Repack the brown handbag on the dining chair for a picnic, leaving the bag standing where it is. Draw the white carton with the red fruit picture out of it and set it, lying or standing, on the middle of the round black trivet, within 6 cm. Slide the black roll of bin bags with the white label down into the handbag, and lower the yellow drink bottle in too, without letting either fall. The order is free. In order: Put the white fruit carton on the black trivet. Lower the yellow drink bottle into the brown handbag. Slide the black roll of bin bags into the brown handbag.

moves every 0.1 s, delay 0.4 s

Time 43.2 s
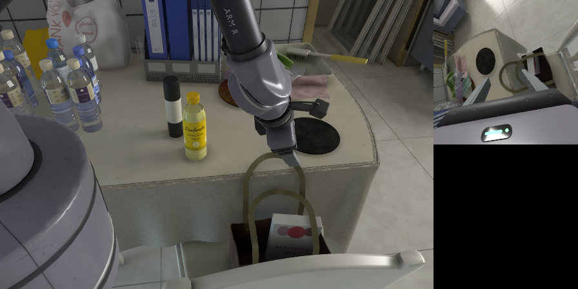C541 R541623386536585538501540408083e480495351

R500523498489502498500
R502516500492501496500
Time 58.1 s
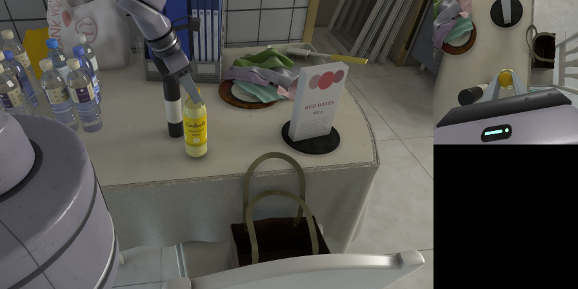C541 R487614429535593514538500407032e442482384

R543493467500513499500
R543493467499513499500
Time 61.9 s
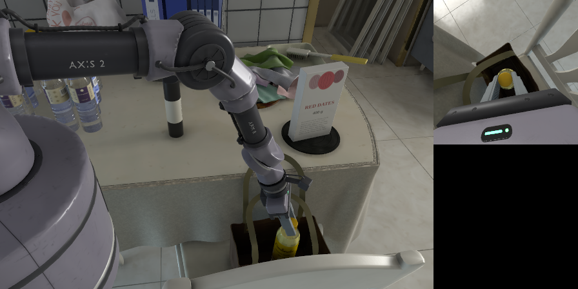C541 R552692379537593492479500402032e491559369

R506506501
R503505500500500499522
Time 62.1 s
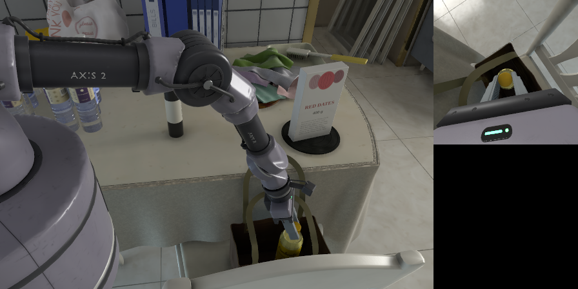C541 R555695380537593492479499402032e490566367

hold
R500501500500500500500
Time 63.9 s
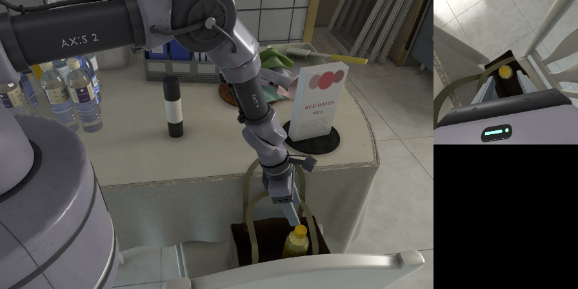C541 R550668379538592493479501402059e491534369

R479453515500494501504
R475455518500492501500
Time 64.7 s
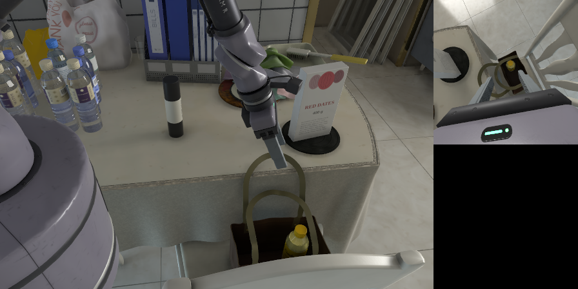C541 R534626391539592498494500400066e472495370

R458481532500486501504
R457486533500485501500
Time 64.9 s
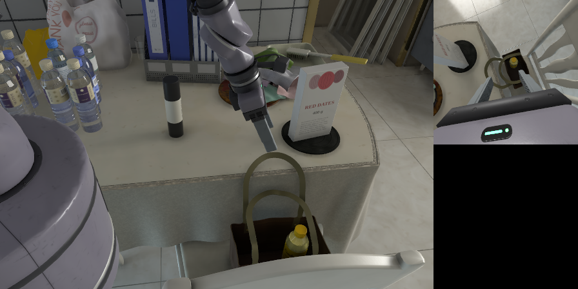C541 R527618397539592501503500400069e465488371

R457490534500485501500
R456495535500485501500
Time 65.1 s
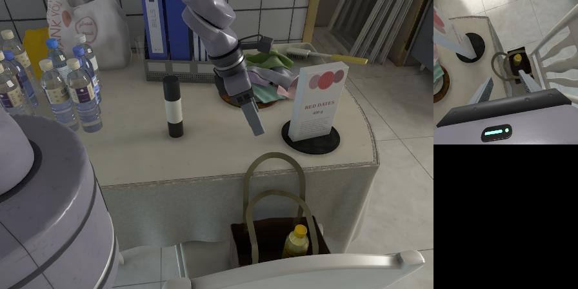C541 R518612404539592505512500401069e458483372

R455499535500484501503
R455500535501483501500
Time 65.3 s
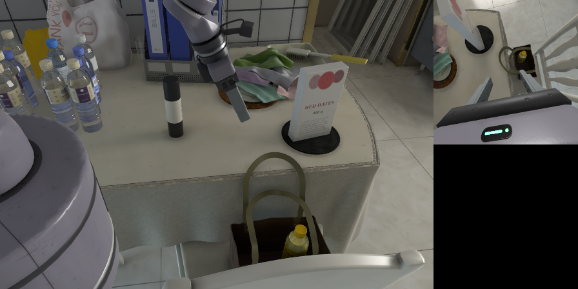C541 R509609411539592509523500403073e452480373

R455501535501483501500
R455501535500484501500
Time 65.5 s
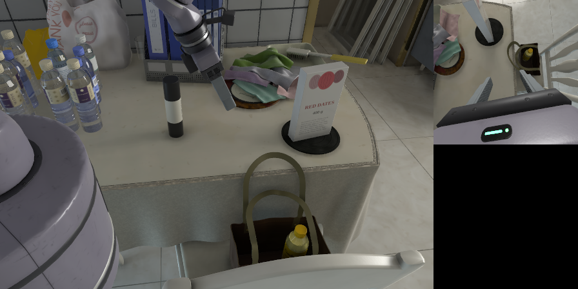C541 R500607418538592513533499406073e447478375

R455501535500484501504
R456501534501484501500
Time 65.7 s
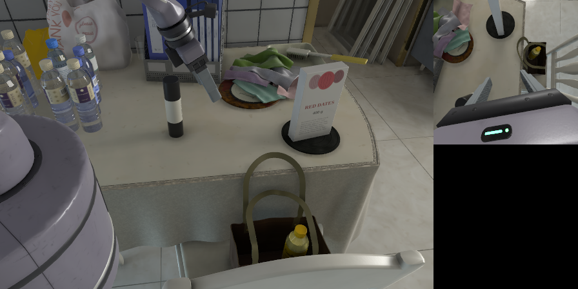C541 R490607426536592517545499411076e442478378

R459501531501485501500
R469501524501489501500
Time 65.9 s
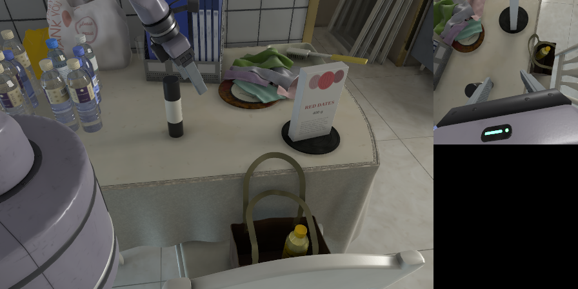C541 R481607433534592521555499417076e437478380

R479501517501493501500
R489501508500496501500
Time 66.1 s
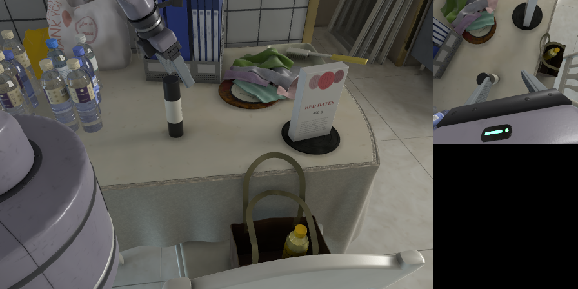C541 R471607441531592525564499423080e433478383

hold
hold
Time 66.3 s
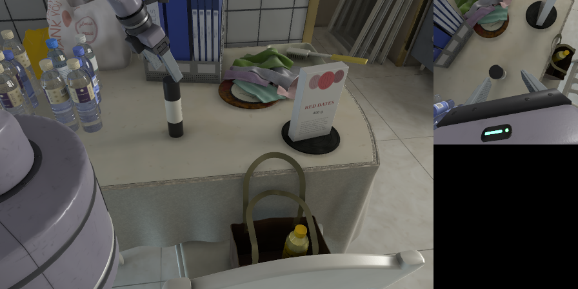C541 R464607446529592528571499429080e430479385

R500500500
R500501501
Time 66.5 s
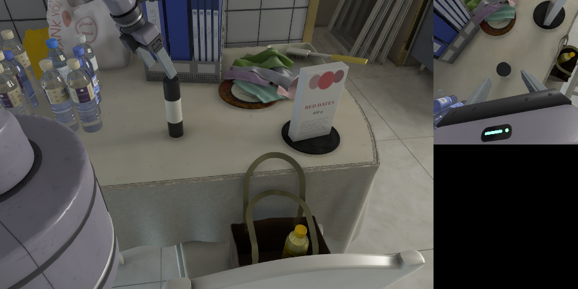C541 R462607448528592528573499431080e429479386

R502507503
R505515506
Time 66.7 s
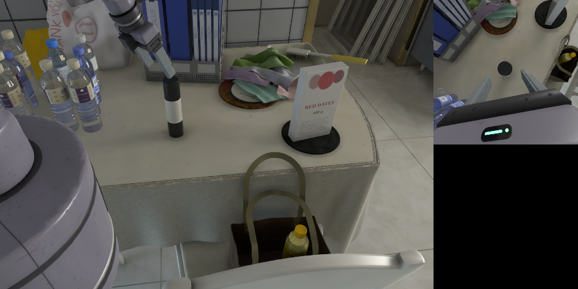C541 R462607448527592528573499432080e429479386

R507524510
R508530512501499500500
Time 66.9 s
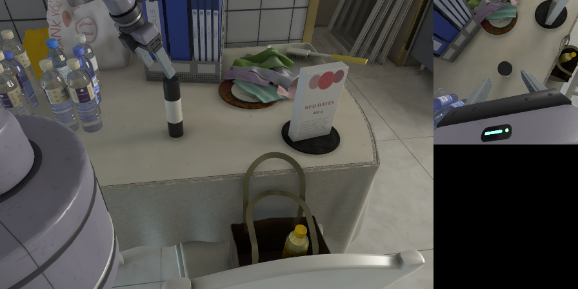C541 R461607448527592529573500432080e429479386

R508528512
R507523510
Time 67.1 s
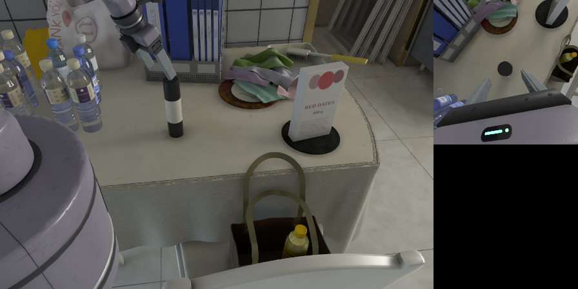C541 R463611450527592528573500432080e431481388

R506518508
R505514506
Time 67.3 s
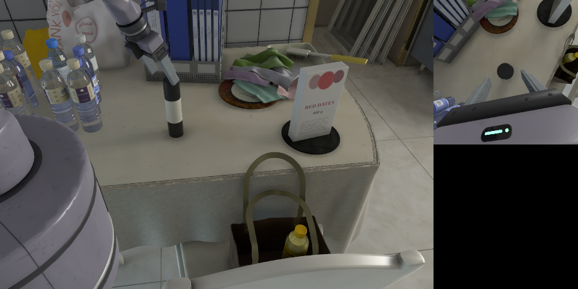C541 R464615451527592528573500432080e431484391

R503507504
R501501502500500500500
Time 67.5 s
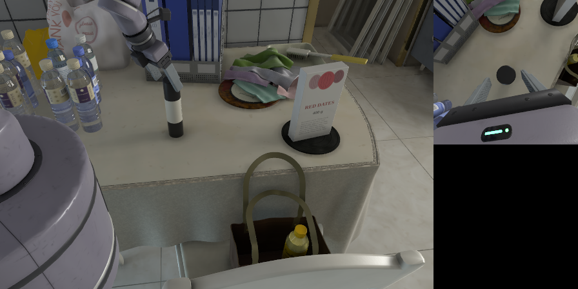C541 R466623454527592529573500432080e435491397

hold
R500500500500500500460
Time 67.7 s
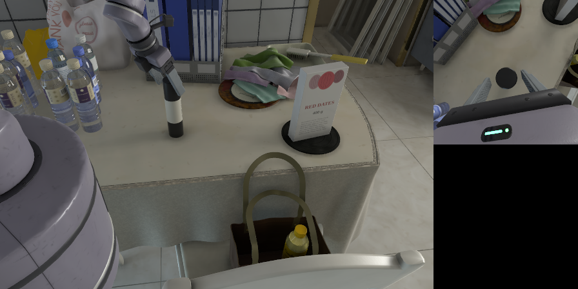C541 R467626455527592529573500432080e436494399

R500500500500500500460
R500500500500500500460
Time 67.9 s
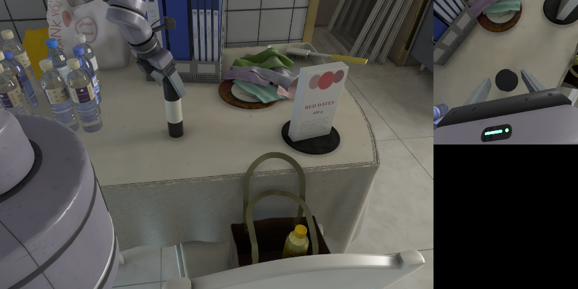C541 R467627456527592529573500432080e436494399

R500500500500500500460
R500500500500500500460
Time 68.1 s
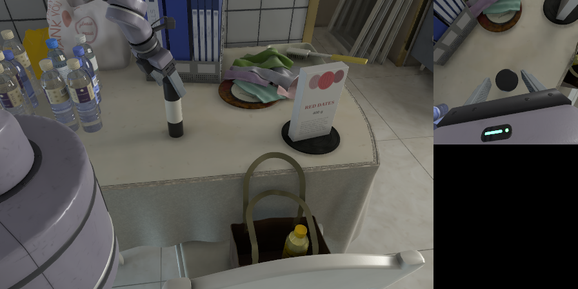C541 R467627456527592529573500432080e436494399

R500500500500500500490
R500500500500500500490
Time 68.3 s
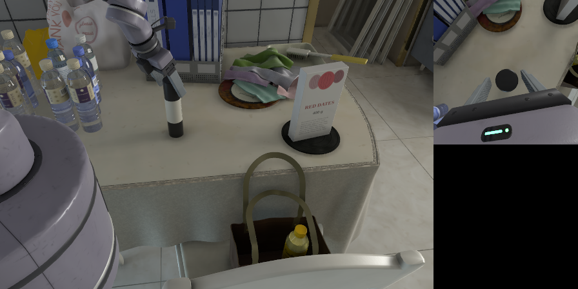C541 R467627456527592529573500432057e436494399

R500500500500500500490
hold
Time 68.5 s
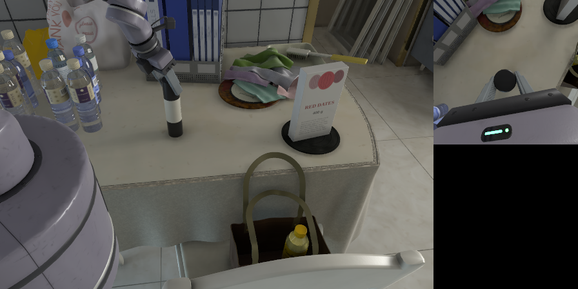C541 R467627456527592529573500432047e436494399

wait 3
R500490499
R502480497500502500500
R510472489500505500500
R519469480500508500500
R528477471500510500500
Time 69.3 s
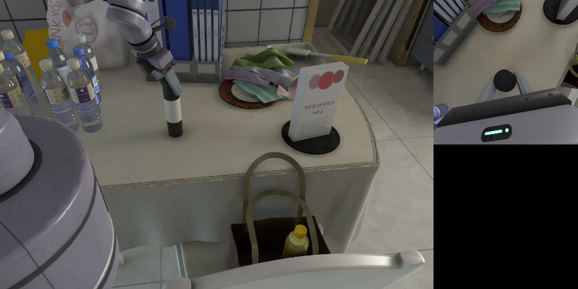C541 R467626456527592529573500432047e436493398

R534488464500512500500
R536495462499514499500
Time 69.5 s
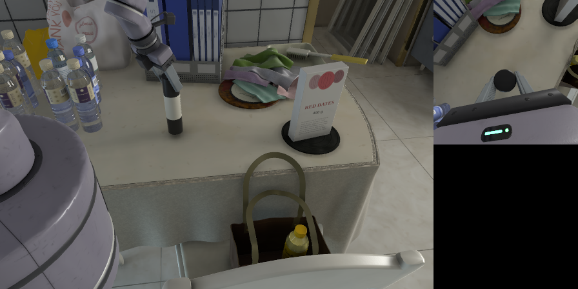C541 R468621454527592528572500430047e435489394

R536496461499514499500
R536496461499514500500
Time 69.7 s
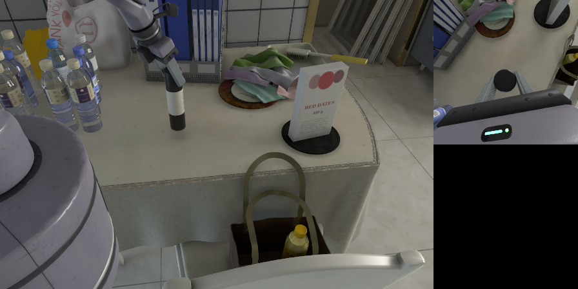C541 R473614450529592527567501426047e437484389

R537496460500515500500
R537497460500515499500
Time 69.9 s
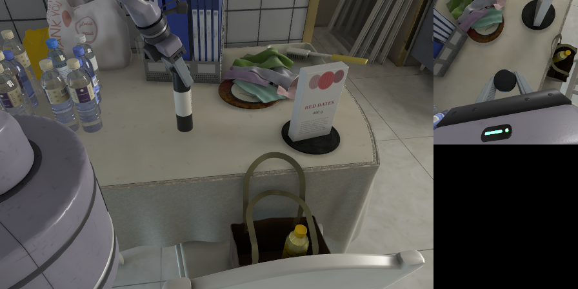C541 R480613441531592524560501420047e441483385

R536496460499515499500
R536496461499515499500
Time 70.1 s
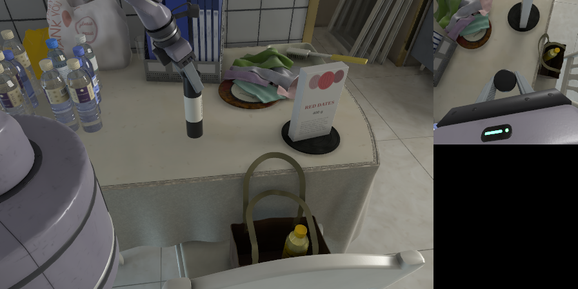C541 R488612433533592521552501414047e444481382

R536496461499515499500
R537496461499515499500
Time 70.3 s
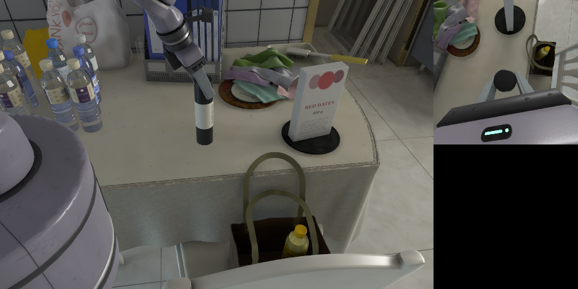C541 R496611424535592517542501409047e448481378

R536495461500514500500
R536495461500514500500
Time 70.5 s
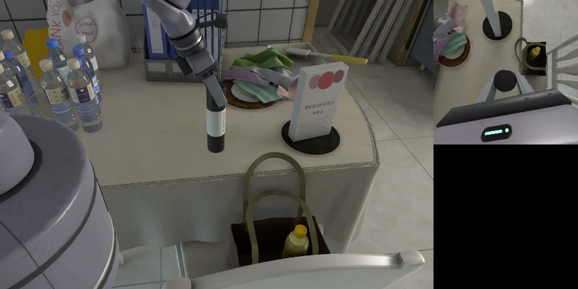C541 R504611416537592513532501405047e451480374

R537496460499514499500
R536502461499514499500
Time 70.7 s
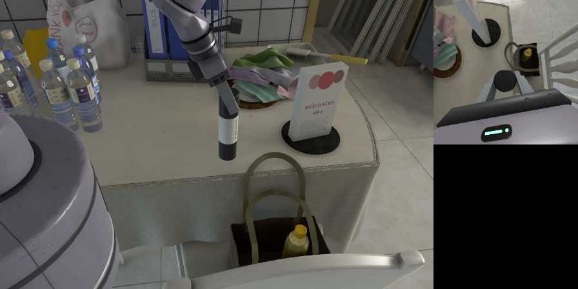C541 R512610407538592509521500402047e455480371

R534509463499514499500
R529522469499512499500
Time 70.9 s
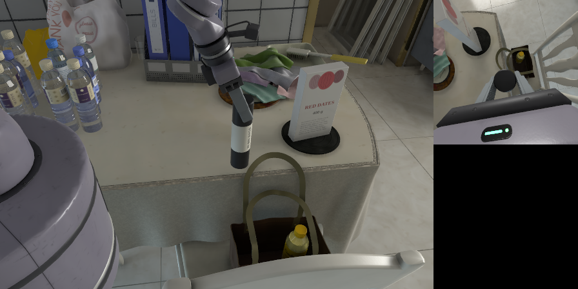C541 R520609399539592505511501401047e458481367

R522535477500509499500
R513542488500506499500
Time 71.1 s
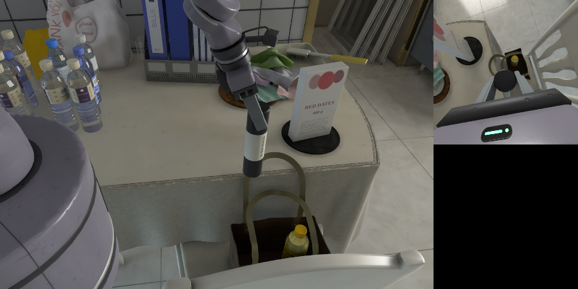C541 R527609390539592501501500400047e463482364

R505542495
R500533499500502499500
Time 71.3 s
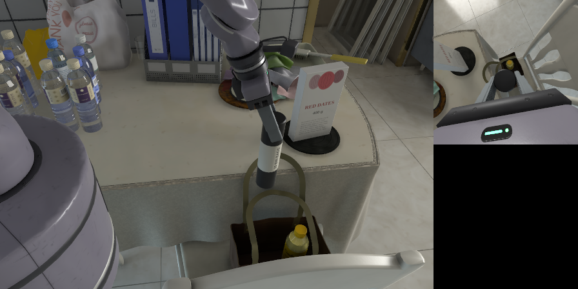C541 R534612383539592496490500400047e468486363

R499522500
R500511500
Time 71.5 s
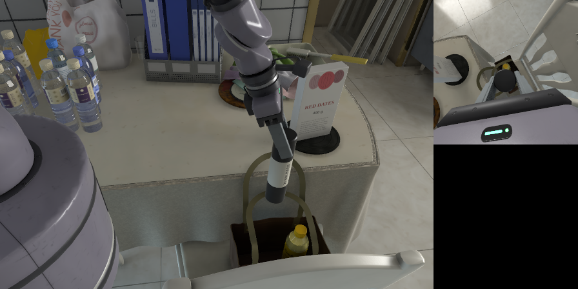C541 R538621378539592494484500401047e474493364

hold
hold
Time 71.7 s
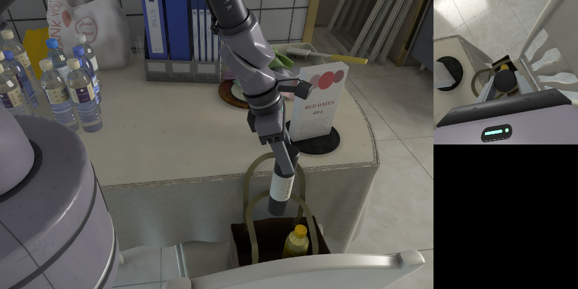C541 R539630377539592493483500401047e478499365

hold
R499510500
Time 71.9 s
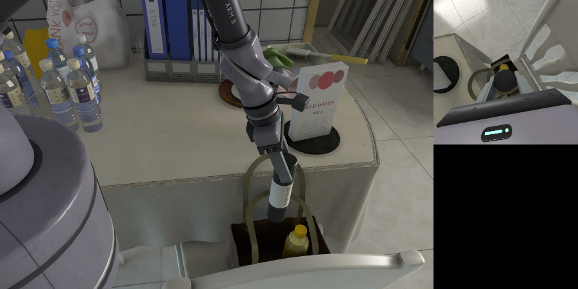C541 R539634377539592493482500402047e479501366

R499523500
R500536501
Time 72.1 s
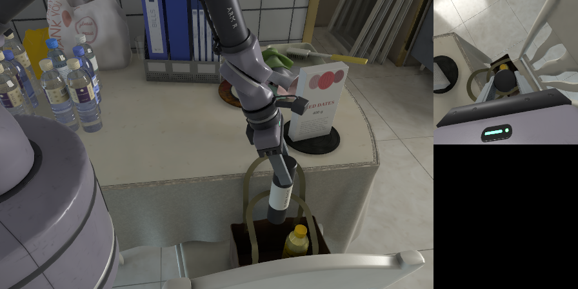C541 R539634377539592493482500402047e479501366

R501545501
R500550500
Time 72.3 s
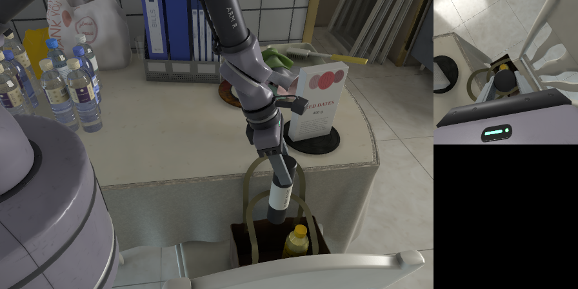C541 R539636377539592493482500402047e480502366

R500552500
R500553501
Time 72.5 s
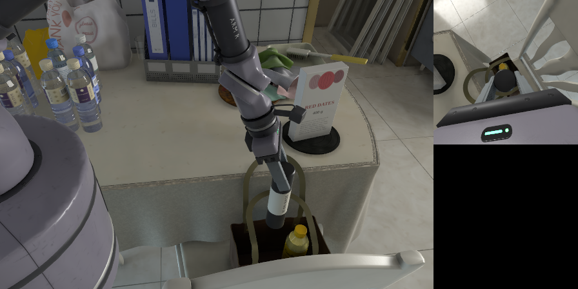C541 R539644377539592493482500402047e483508368

R500553501
R499552501
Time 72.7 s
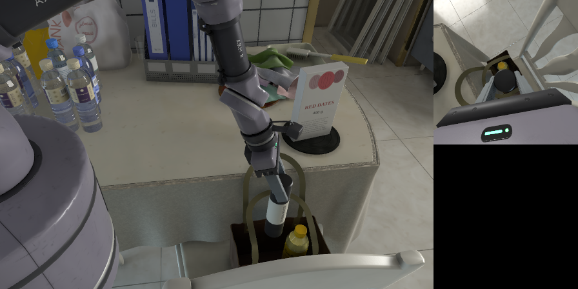C541 R539655377539592493482500402047e486518370

R500552501
R500548501
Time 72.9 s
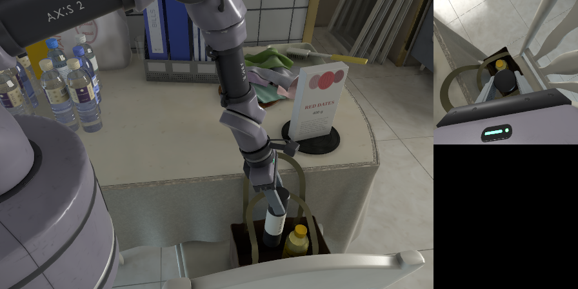C541 R539667377539592493482500402047e489529371

R500543500
R500533501
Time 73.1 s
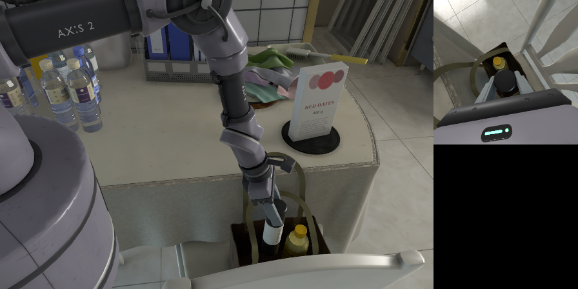C541 R539678377539592493482500402047e490540372

R500524501
R500518501
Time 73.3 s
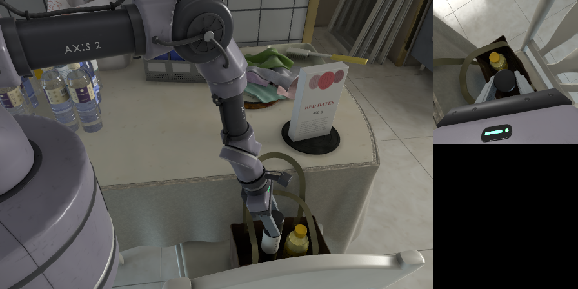C541 R539689377539592492482500402047e490551372

R501515500500500500500
R501510500
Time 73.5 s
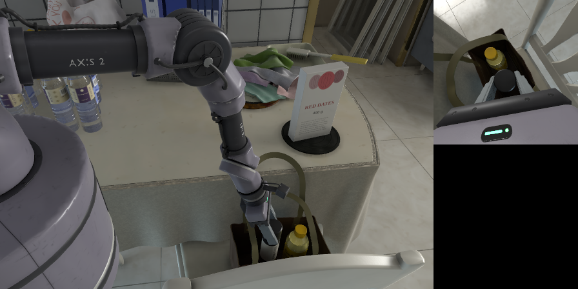C541 R539697377539592493482500402047e489559371

R500506500
hold
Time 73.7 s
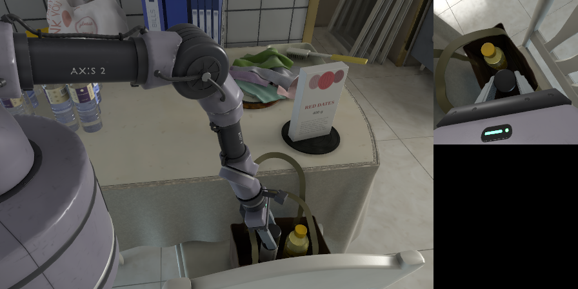C541 R539701377539592493482500402047e489563371

hold
R500501501500500500521
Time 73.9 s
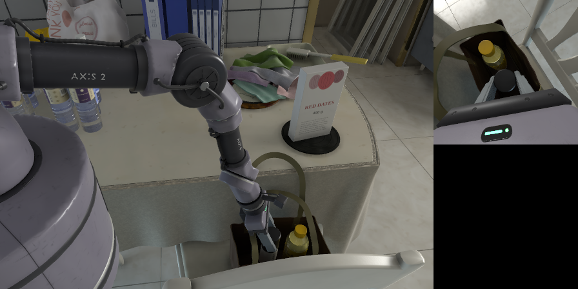C541 R539704377539592493482500402047e488566370

hold
R500501500
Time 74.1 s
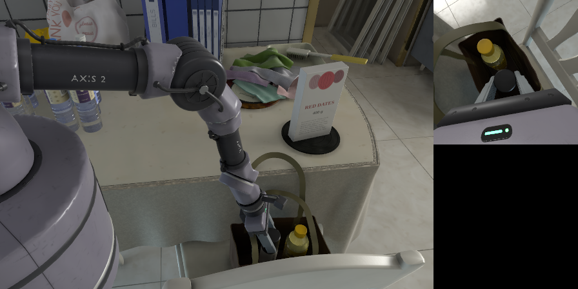C541 R539704377539592493482500402047e488567370

hold
R500498500
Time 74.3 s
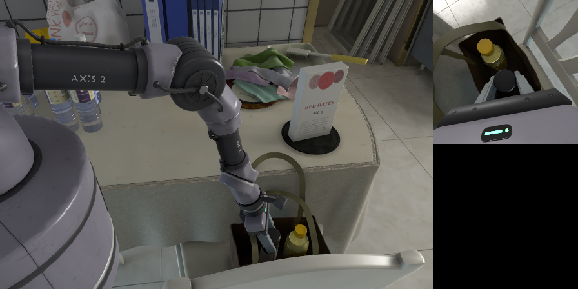C541 R539704378539592493482500402047e488567371

R500489500
R501478500500500500506
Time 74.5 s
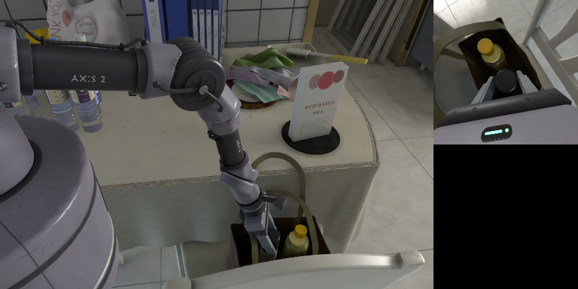C541 R539704378539592493482500402068e488567371

R503464500
R503453500500500500505
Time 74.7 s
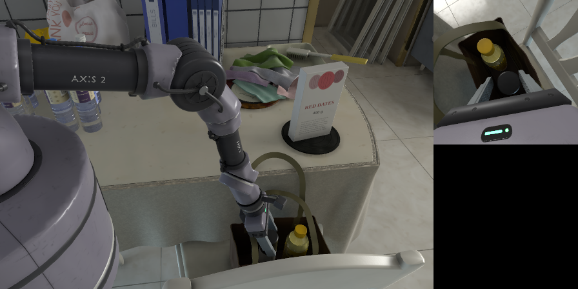C541 R539704378539592493482500402068e488566371

R502447500
R502446499500500501505
